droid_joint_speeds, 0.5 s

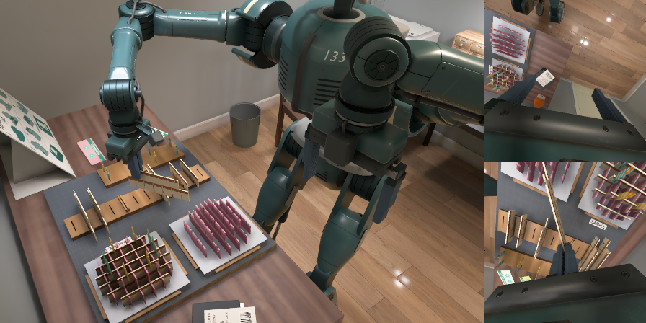R joints 99 43 -104 98 -84 82 -63, 479 -196 161, 0 0 -100, 89 45 0, 2. L joints 132 58 -104 103 -63 106 -133, 395 284 383, 0 0 -100, 0 100 0, 110. Torso joints 393. Base. Camera 778 477 771, -53 -56 -64, -73 69 0

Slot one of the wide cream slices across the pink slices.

[-0.05, -0.33, 0.07, 0.02, -0.02, 0.00, -0.37, 1.00, 0.00, 0.00, 0.00, 0.00, 0.00, 0.00, 0.00, 0.00, 0.000, 0.000, 0.000, 0.000]
